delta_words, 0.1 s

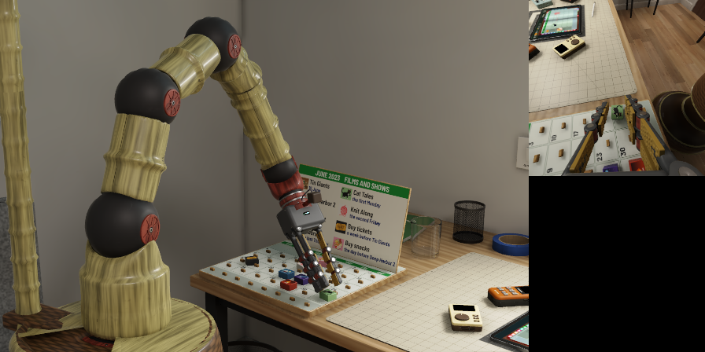R 135 723 1825, 38 78 -51, -80 0 -60, 33. Base. Camera 785, 0 26 97, 100 1 0

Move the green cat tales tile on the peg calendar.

R down 12 tipaway 0 B500500500
